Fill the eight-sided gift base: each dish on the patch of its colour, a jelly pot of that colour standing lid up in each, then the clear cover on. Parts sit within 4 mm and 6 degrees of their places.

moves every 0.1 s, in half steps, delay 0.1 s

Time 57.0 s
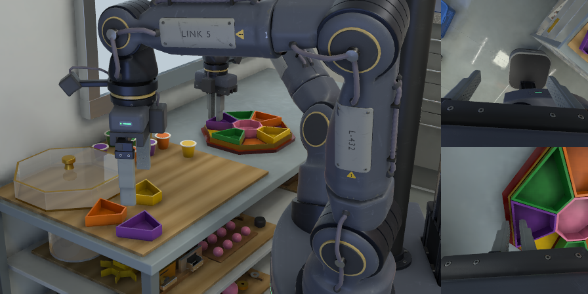C523 R498668701500600500583500444016e525577635 L472612481501600500506500600110e543545449

R500470493
R492464474
R483466449500500500503
R469476418
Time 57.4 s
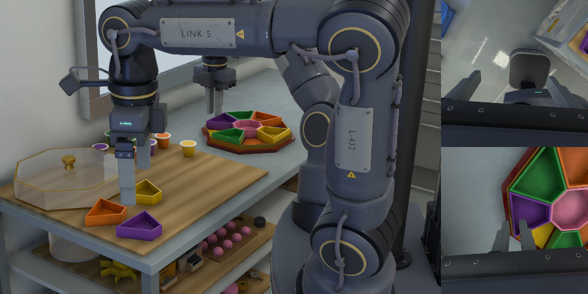C523 R496662697500600500583500444016e526573632 L472612481501600500506500600110e543545449

R459490396
R454496379
R454496376
R452496375
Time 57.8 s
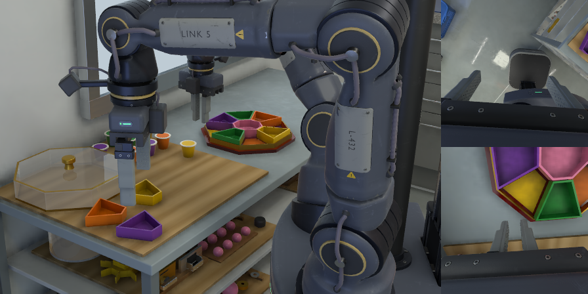C523 R487661673500600500583500444019e526562621 L472612480501600500506500600110e543545449

R454498376
R454498376
R452498375
R450498374
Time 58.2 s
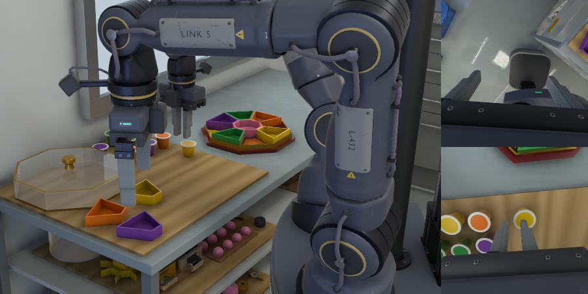C523 R476660646500600500583500444019e527555610 L472612480501600500506500600110e543545449

R454498379e490490467
R453498374e484494465
R452498375e478498460
R452498375e471500455
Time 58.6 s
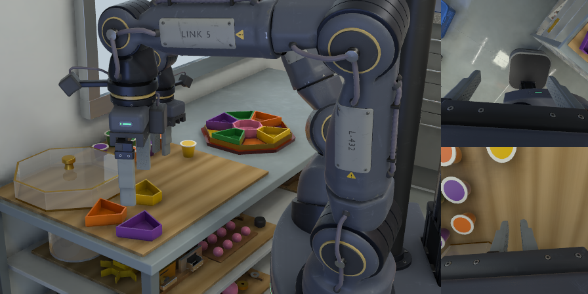C523 R466660619500600500583500444019e525553602 L472612480501600500506500600110e543545449

R456500383e468502456
R464502402e471504463
R473504427
R484510458
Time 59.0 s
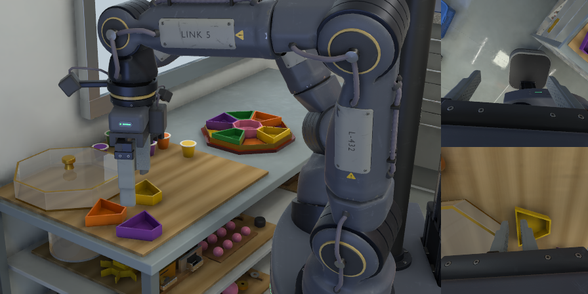C523 R457661596500600500583500444019e518553592 L472612480501600500506500600110e543545449

R495516481
R500512497
hold
R503500500
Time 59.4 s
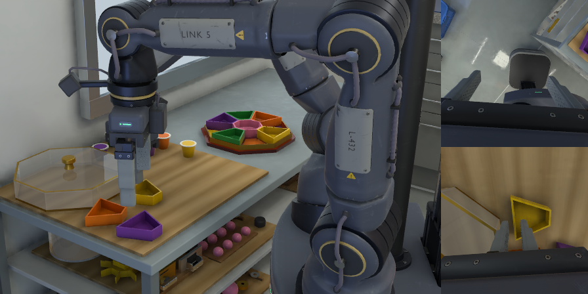C523 R455663592500600500583500444019e515555590 L472612480501600500506500600110e543545449

hold
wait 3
R503500502
hold
hold
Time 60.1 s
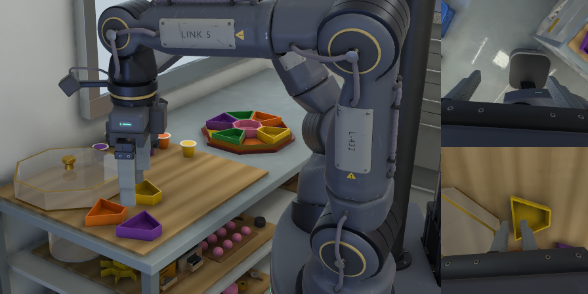C523 R455664592500600500583500444019e515555590 L472612480501600500506500600110e543545449

hold
R500502500
R500508500
R502516501
R502520501
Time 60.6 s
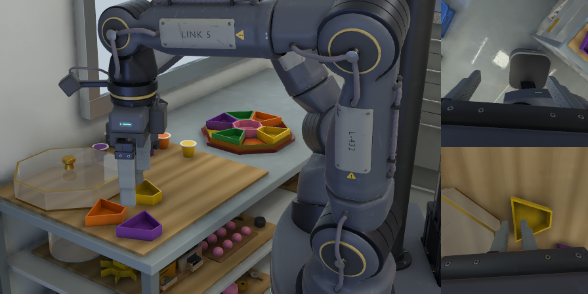C523 R455665592500600500583500444019e514555590 L472612480501600500506500600110e543545449

R502518501502500501500
R502512501502500501481
hold
hold
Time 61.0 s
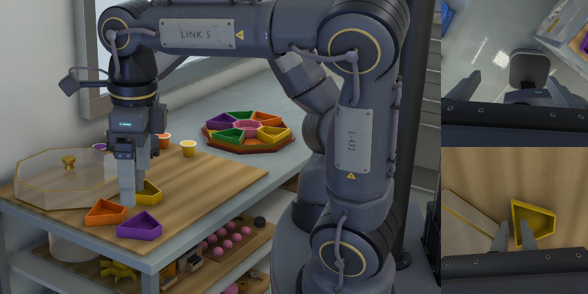C523 R455669592500600500583500444019e512556589 L472612480501600500506500600110e543545449

hold
hold
hold
R503496500
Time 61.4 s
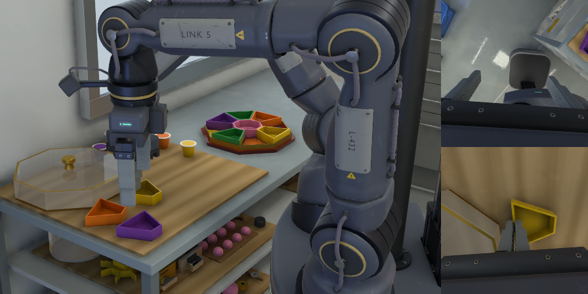C523 R455669592500600500583500444002e512556589 L472612480501600500506500600110e543545449

R503486502500498500500
R506472509
R514454531500492500500
R526440555500486500500
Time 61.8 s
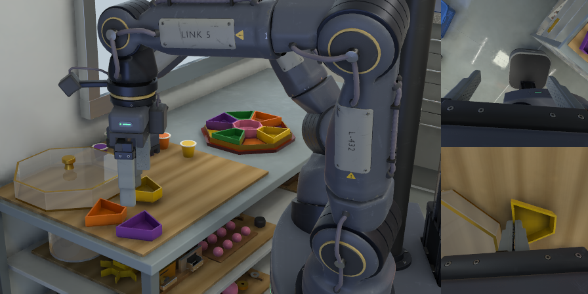C523 R455666593500600500583500444002e514555590 L472612480501600500506500600110e543545449

R538456582500480500500
R546478601500474500500
R552492613498470499500
R552498613501470498500
